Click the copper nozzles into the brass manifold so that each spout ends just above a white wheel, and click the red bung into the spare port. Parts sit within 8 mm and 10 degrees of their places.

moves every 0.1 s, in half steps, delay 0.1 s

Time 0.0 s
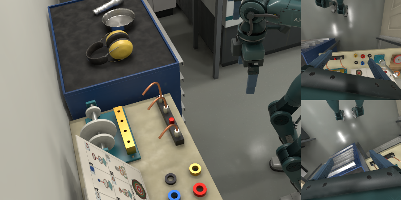C545 R555667527500600500501500400110e578623598 L547660432500600500499500400110e616610402

hold
B503501502
B511504507
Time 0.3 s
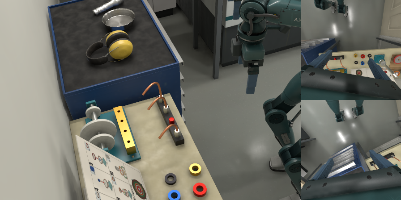C545 R555667527500600500501500400110e577623597 L547660431500600500499500400110e616610402

B522509515
B532513522
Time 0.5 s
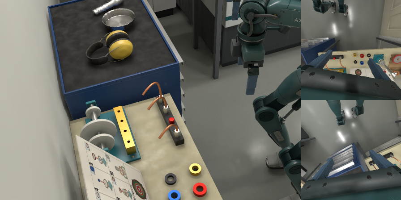C545 R550667523499600500503500400110e571623594 L545659428500600499501499400110e614610400

B541517528
B548521533
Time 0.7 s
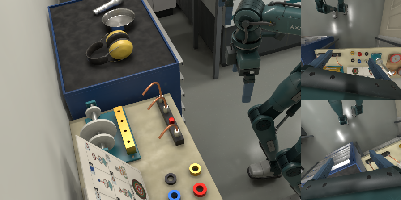C545 R544667517500600500506500400110e566623591 L541660422500600500504500400110e613610397

B553523537
B557524540
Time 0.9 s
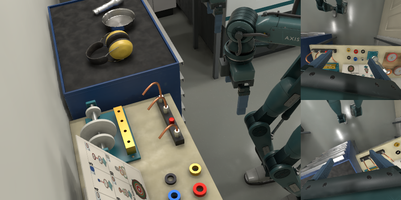C545 R533667506500600500511500401110e552623582 L535660411500600499510499400110e608610391

B559525541
B559526540
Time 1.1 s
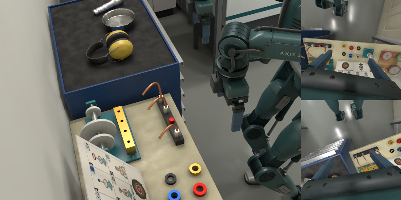C545 R517667489500600500519500402110e527623563 L528660395500600500517500402110e601610378

B556525539
B552522537
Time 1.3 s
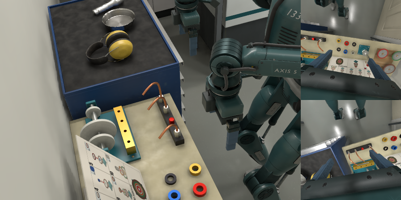C545 R506667475500600500525501403110e512623550 L522660381501600500523500403110e597610370

B546519532
B539516527
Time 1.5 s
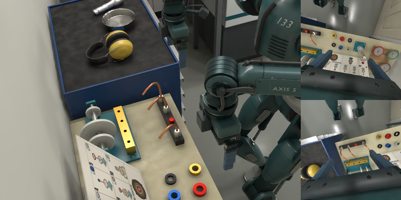C545 R498667463500600501530501405110e499623538 L519660370501600500528500404110e594610362

B530513521
B520508514
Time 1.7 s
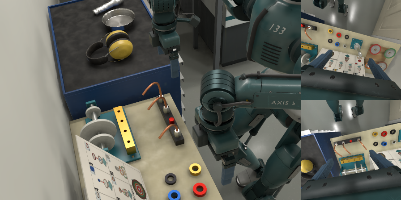C545 R494667456500600501533501405110e495623533 L517660364501600500531500405110e592610360

B509504506
hold
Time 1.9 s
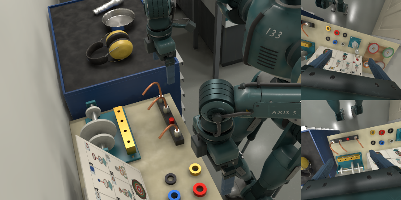C545 R491667451500600501534501406110e489623526 L516660359501600500533500406110e591610355

hold
hold
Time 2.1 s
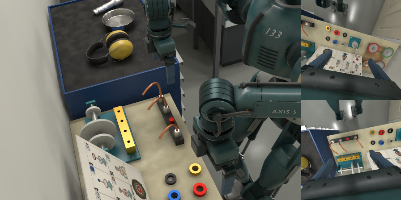C545 R492667452500600500534501406110e489623526 L517660360501600500533500406110e591610355

hold
hold
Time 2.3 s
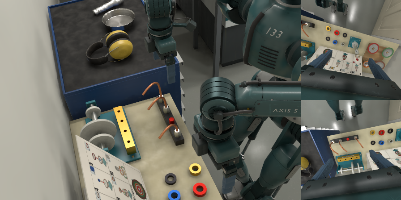C545 R492667452500600500534500406110e489623527 L517660360500600500533500406110e591610356

hold
R496520520497492503460
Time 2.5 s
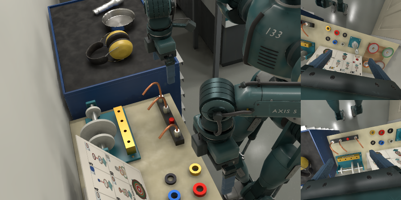C545 R492667452500600500534500406110e489623527 L517660360501600500533500406110e591610356

R487542540494484507460
R481560557494478509460
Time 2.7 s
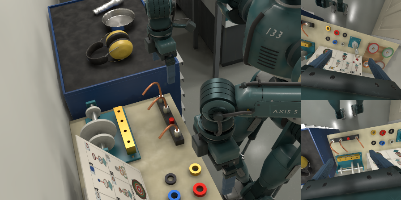C545 R491670455498600499538500408105e489624529 L517660360500600500533500406110e591610356

R479570567493474511460
R480576571493470513460
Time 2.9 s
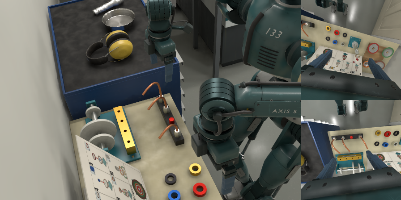C545 R488679464493600495549499413082e488631541 L517660360500600500533500406110e591610356

R480576571491470512460
R478576571491472512460
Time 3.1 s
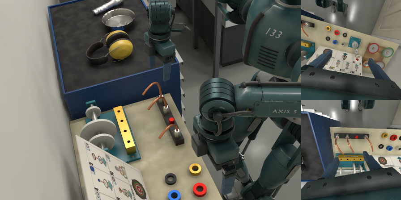C545 R486688471489599491559499419064e489637552 L517660360500600500533500406110e591610356

R479572567493472511466e527544588
R483558556496478509500e529530572
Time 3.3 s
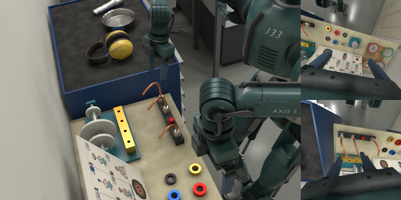C545 R484694477487598487565499424051e490640557 L517660360500600500533500406110e591610356

R489542541496484507500
R495522521
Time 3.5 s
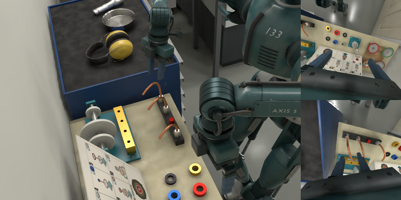C545 R482701484484597484572500430030e495645568 L517660360500600500533500406110e591610356

R498508508500498502500
hold
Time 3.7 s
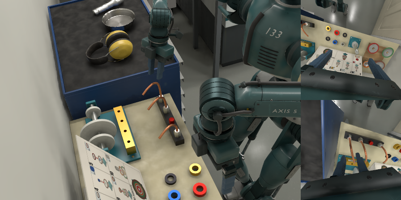C545 R482702485484597483573500431030e496645569 L517660360501600500533500406110e591610356

hold
R500518498
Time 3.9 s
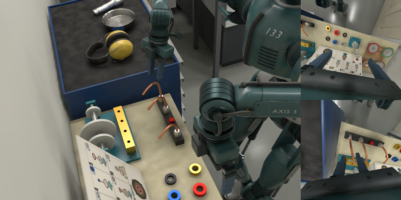C545 R482702485484597483573500431030e496645569 L517660360501600500533500406110e591610356

R503542497500502500500
R503562497500502502500
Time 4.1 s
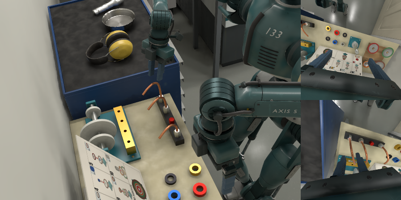C545 R482706484484597483572500431030e495647568 L517660360500600500533500406110e591610356

R502572498500502502500
R502570500
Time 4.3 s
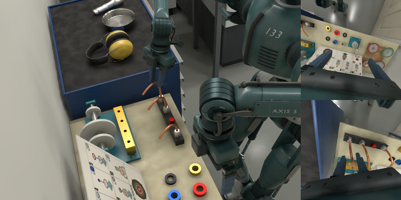C545 R482714484483597483572501430030e495651568 L517660360500600500533500406110e591610356

R502562500
R502548500
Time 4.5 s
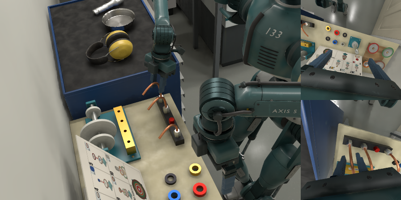C545 R482720484483597483571501430030e494652567 L517660360500600500533500406110e591610356

R500536500
R500520500
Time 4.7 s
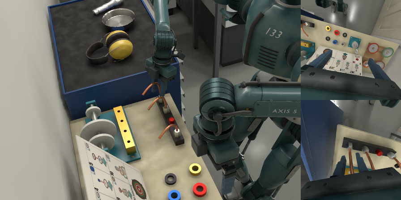C545 R483724484483597483572501430030e494655567 L517660360500600500533500406110e591610356

hold
hold
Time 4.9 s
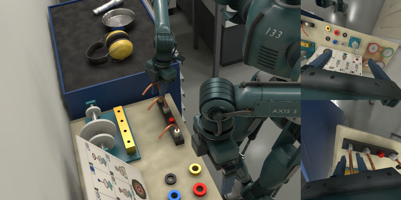C545 R483726484483597483571501430030e494656567 L517660360501600500533500406110e591610356

R500498500502500500470
hold
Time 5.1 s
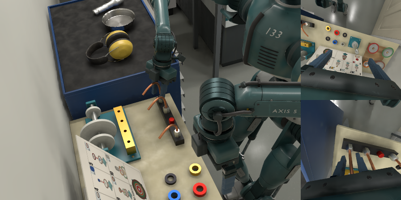C545 R483726484483597484572501430029e494656566 L517660360500600500533500406110e591610356

R500500500
hold
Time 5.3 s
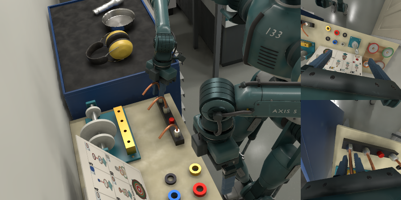C545 R483726484483597484572501430015e494656566 L517660360501600500533500406110e591610356

hold
hold
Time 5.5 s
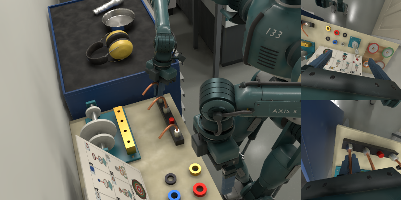C545 R483726484483597484572501430007e494656566 L517660360501600500533500406110e591610356

R500498500
R500480500e500484502
R498460500
